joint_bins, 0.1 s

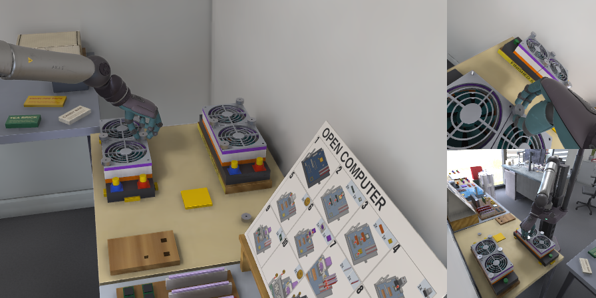R joints -29 20 -5 93 -24 36 44, 571 203 98, -2 1 -100, 100 -5 -2, 17, tips 15 31 124, 24 63 125, 6 63 124, -10 42 56, -22 41 51. Torso joints 502. Base. Camera 246 -1001 848, 36 76 -54, 91 -41 2

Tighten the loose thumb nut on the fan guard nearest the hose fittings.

118 138 119 115 128 155 163 7 128 128 128 128 128 128 128 128 128 128 128 128 128 128 128 128 128 128 128
